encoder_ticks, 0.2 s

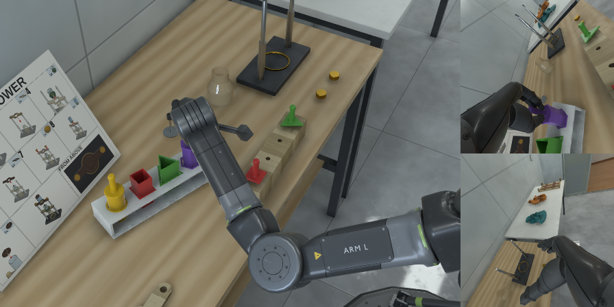R joints 11 134 29 136 -87 80 -9, 382 -303 1201, 77 16 -62, 3 -98 -22, 96, tips 15 -12 123, 21 106 124, 4 106 125, -13 107 122, -28 104 102. L joints 59 22 -41 75 63 -64 -40, 635 93 888, 29 -2 -96, -41 90 -15, 4, tips 15 -36 124, 24 -55 125, 7 -55 126, -10 -43 56, -22 -42 51. Torso joints 262. Base. Camera 100 854 1800, 34 -60 -72, -87 -50 1
2173,3577,2375,3598,1059,2959,1945,96,15,-12,123,21,106,124,4,106,125,-13,107,122,-28,104,102,2722,2303,1580,2899,2769,1323,1594,4,15,-36,124,24,-55,125,7,-55,126,-10,-43,56,-22,-42,51,262,0,0,2048

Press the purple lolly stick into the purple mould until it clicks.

2173,3577,2375,3598,1059,2959,1945,96,15,-12,123,21,106,124,4,106,125,-13,107,122,-28,104,102,2720,2303,1580,2898,2769,1325,1592,0,19,-52,118,22,-44,121,6,-47,122,-10,-43,56,-22,-42,51,262,0,0,2048
